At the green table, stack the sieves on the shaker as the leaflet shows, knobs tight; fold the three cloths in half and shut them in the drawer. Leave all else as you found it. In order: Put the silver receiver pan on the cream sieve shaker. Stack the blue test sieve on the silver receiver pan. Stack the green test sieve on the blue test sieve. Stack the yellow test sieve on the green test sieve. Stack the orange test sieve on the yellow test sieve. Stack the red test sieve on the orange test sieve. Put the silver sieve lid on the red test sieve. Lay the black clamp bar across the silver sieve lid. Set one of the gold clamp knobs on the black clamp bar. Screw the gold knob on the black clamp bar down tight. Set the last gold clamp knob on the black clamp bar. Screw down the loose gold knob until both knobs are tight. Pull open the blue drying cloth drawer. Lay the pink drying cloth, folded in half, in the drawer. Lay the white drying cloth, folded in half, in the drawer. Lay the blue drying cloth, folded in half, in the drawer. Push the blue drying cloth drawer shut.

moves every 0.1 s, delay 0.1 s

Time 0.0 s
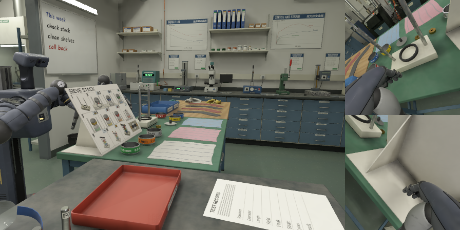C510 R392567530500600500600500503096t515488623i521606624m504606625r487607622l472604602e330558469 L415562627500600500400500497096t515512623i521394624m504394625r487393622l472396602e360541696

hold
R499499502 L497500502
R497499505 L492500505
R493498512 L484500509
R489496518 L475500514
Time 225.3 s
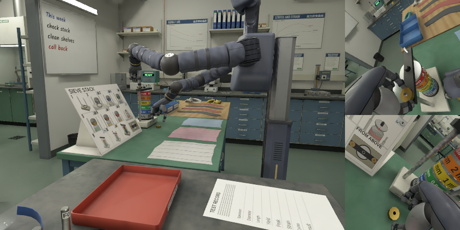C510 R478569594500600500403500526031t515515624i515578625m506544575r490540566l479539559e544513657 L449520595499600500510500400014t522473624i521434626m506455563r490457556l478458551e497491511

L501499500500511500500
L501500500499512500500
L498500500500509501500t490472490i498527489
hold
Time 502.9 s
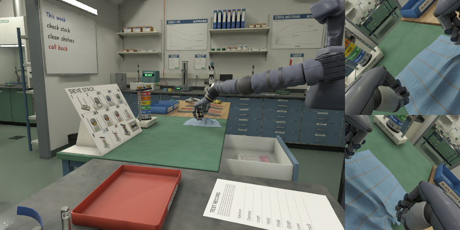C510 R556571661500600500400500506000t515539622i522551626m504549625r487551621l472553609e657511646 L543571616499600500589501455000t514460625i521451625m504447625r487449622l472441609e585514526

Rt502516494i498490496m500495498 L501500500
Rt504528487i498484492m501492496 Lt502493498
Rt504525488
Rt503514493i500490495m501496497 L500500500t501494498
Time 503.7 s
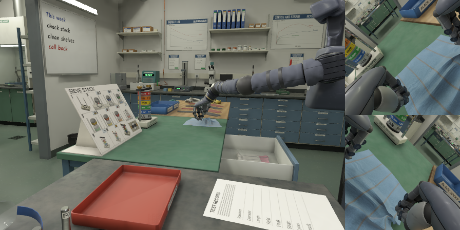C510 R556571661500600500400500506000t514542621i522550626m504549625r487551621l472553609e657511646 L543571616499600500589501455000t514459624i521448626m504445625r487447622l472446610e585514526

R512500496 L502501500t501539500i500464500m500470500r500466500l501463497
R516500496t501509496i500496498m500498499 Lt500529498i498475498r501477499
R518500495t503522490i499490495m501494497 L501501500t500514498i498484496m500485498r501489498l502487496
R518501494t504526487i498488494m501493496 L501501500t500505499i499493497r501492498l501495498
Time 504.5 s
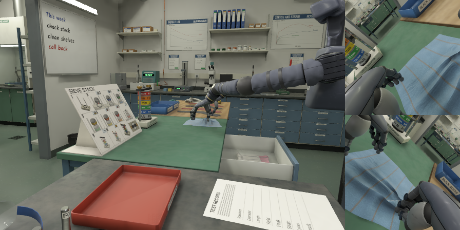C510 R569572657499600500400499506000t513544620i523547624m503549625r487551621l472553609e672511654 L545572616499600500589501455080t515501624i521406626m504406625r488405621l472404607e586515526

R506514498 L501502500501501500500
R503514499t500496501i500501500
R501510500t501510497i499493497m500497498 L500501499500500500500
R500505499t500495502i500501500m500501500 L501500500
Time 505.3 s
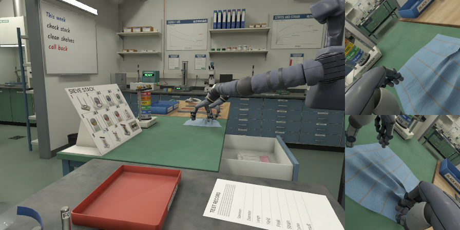C510 R572578656500600500400500506000t514535624i522551626m504550626r487550621l472552609e674514654 L545572616499600501589501454080t515501624i521405626m504406625r488405622l472404607e585515525

Rt500504500i500497499
R501500499t500504500
R501501499t501505500
R500502500t501505500
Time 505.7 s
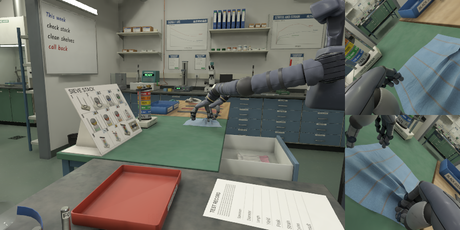C510 R572578656499600500400499506000t514538624i522548625m503547625r487547621l472549609e674514654 L545572616499600501589501454080t515501624i521405626m504406625r488405622l472404607e585515525

R500502500t501506500
R500503500t500507500
Rt501508499i499498499
Rt501510497m501498499
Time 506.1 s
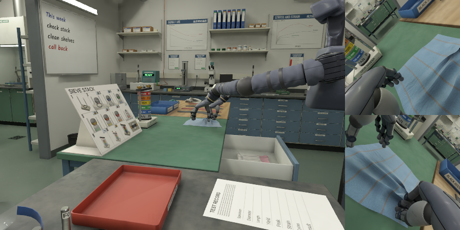C510 R572578656499600500400499506000t514539626i522549625m503547626r487547621l472549609e674514654 L545572616499600501589501454080t515501624i521405626m504406625r488405622l472404607e585515525

Rt502521491i498491496m501495497
Rt504533484i498484493m501491495
Rt505536480i498481491m501490494
hold
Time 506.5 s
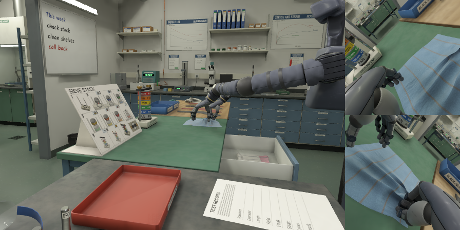C510 R572579656500600500400500506000t513544624i520550625m503546625r487547621l472549609e674514654 L545572616499600501589501454080t515501624i521405626m504406625r488405622l472404607e585515525

Ri499480490m502492495
Rt506531482
R503502498m500491495
R506502497
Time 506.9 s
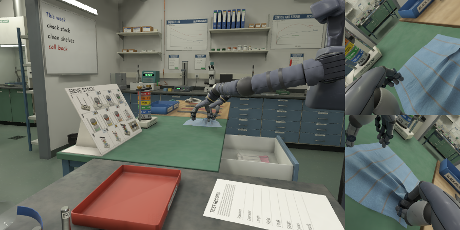C510 R572579656499600500400499506000t515546623i521551626m506546625r487547621l472549609e674514654 L545572616499600501589501454080t515501624i521405626m504406625r488405622l472404607e585515525

R508503496
R509503496t505530483
R511503497
R511503496
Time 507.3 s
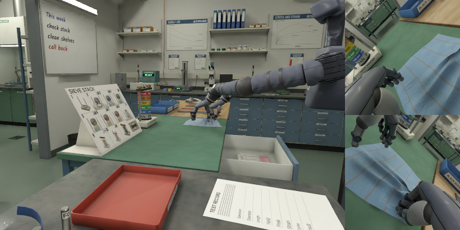C510 R575579654499600500400499506000t514547623i521551626m504546625r487547621l472549609e677514655 L545572616499600501589501454080t515501624i521405626m504406625r488405622l472404607e585515525

R510504496 L501500501
R510504496
R510504496 L500500500
R510504496
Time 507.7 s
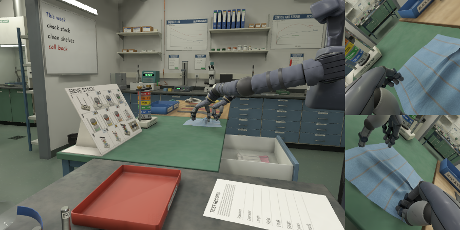C510 R578579653499600500400499506000t514547623i521551626m504546625r487547621l472549609e681514656 L545572616499600501589501454080t515501624i521405626m504406625r488405622l472404607e586515526

R511504496
R511504496
R510504496
R510504496 L500500499
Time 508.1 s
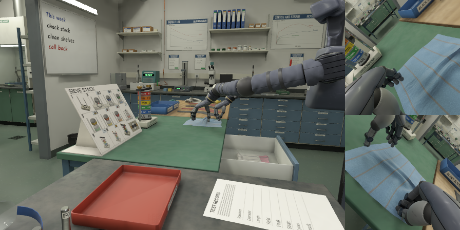C510 R582579651499600500400499506000t514547623i521551626m504546625r487547621l472549609e684514657 L545572616499600501589501454080t515501624i521405626m504406625r488405622l472404607e586515526

R507504497
R504504498
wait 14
R501500500500500500500t505526486i498482492m501495496r500503501l499503501
R503499500t502502498i500502499m499512501r499512502l497514503
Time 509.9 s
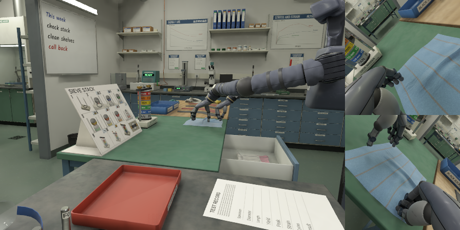C510 R584579650499600500400499506000t514547623i521551626m504546625r487547621l472549609e686514658 L545572616499600501589501454080t515501624i521405626m504406625r488405622l472404607e585515525

R502494500500500499500t501472503i501529502m499536504r499535502l498533502
R500488500t501461503i501538500m498540502r500535500l500535499
R498485500t501463501i499526499m501525499r501523499l504521498
R497486501t500478499i498514498m502512497r501510498l503511497
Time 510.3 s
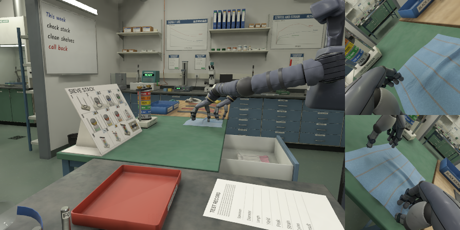C510 R584576651499600500400499506034t515526626i523575628m502576628r486577624l469579612e687513658 L545572616499600501589501454080t515501624i521405626m504406625r488405622l472404607e585515525

R493489502m502506499r501507499l502506498
R489493504500501500500m501504499r500505499
R485497505
R483500506500501500500
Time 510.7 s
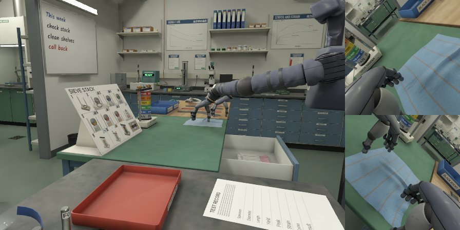C510 R581571652499600500400499506069t515505625i521589626m504589626r488589622l473590609e685511658 L545572616499600501589501454080t515501624i521405626m504406625r488405622l472404607e585515525

R482501507
R482500507501501500500
R483501506
R483501506
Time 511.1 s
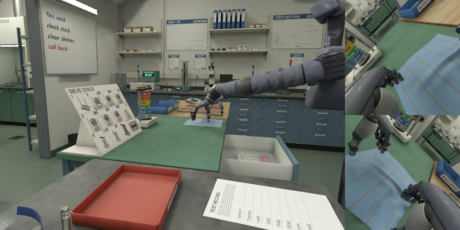C510 R573571655500600500400500508070t515504625i521589626m504589625r487590622l473591609e677512656 L545572616499600501589501454080t515501624i521405626m504406625r488405622l472404607e585515525

R483501506
R483501505
R484502505
R487501504
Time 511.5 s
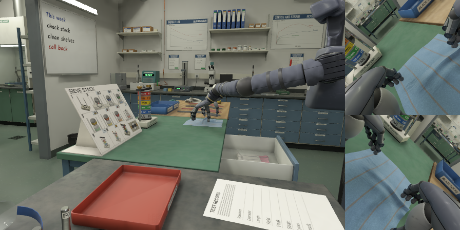C510 R566572657500600500400500508070t515504625i521589626m504589625r487590622l473591609e669513652 L545572616499600501589501454080t515501624i521405626m504406625r488405622l472404607e585515525

R491500503
R495500502
hold
R499500500
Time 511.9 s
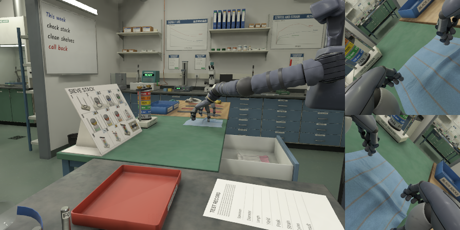C510 R561572659500600500400500508070t515504625i521589626m504589625r487590622l473591609e664514649 L545572616499600501589501454080t515501624i521405626m504406625r488405622l472404607e585515525

hold
R500500500
L500500500t500496500i500503500m500504500r500504500l501504501
R500501500 L500501500t500495500i500502500m500502500
R500502500 L501502500500501500500t501484501i500507501m500505501l500502501
R500504500e499498500 L502504499500502500500t500497500i500501500m500501500
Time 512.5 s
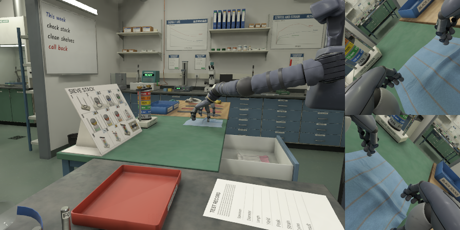C510 R561573659500600500400500508070t515504625i521589626m504589625r487590622l473591609e664514649 L545573616499600501589501454075t515498624i521407626m504408625r488408622l473408608e585515525

R500506500 L501506498500502500500t501489500i500506500m500505500
R499507500 L500507499t500506499i500499499m500499500
R499507499499501500500 L500507499m500499500
R499507500 L501507500
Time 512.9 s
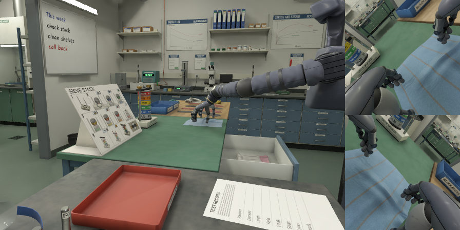C510 R561575659500600500400500508070t515504625i521589626m504589625r487590622l473591609e663514649 L546575616499600501588501452062t516489625i521412626m504412625r488409622l472407608e585517525

R500507500 L500507500
R500505500 L500505500
R500502500 L500503500
hold
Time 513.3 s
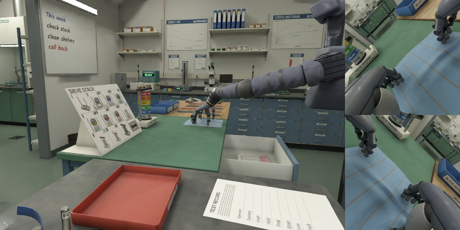C510 R561578659500600499400500509070t515504625i521589626m504589625r487590622l473591609e663516648 L546578616499600500588501452071t515496624i521410625m504410625r488409622l472407608e586518525

R500500500
Rt500503500m500499500r500495500l500496501
Rt500507500i500498500m500498500
Rt500508500m500497500l500496500
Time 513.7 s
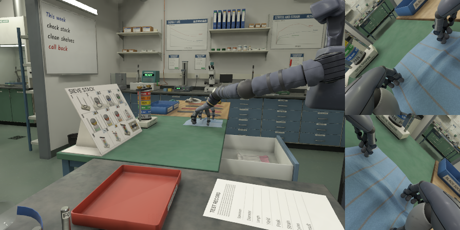C510 R561578659500600500400500509068t515506625i521589626m504588625r487587622l473589609e663516648 L546578616499600500588501452071t515496624i521410625m504410625r488409622l472407608e586518525

R500501500t500505500i500498500r500497500l500498500 L500501500
R500502500i500498500m500497500r500496500l500497500
R500503499m500497500r500496500l500497500 L501501500
R500504500t500492499i500503499m500504500r500507500l500506499 L500501500
